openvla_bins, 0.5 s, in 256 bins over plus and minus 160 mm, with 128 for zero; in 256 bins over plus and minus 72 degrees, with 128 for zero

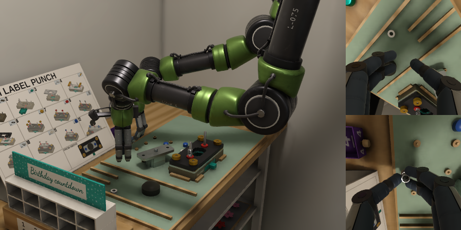R -134 68 1383, -2 93 37, 89 18 -41, 3, tips 0 -10 146, 12 11 147, -12 10 147. L -133 101 1142, -2 93 37, -15 -36 92, 21, tips 0 20 146, 12 -19 147, -12 -19 147. Base. Camera 630, 2 -93 -37

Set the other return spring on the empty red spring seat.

210 99 91 128 128 128 0 128 128 128 128 127 127 128 128 128 128 128 128 128 128 128 44 128 128 128 128 128 128 128 128 128 128 128 128
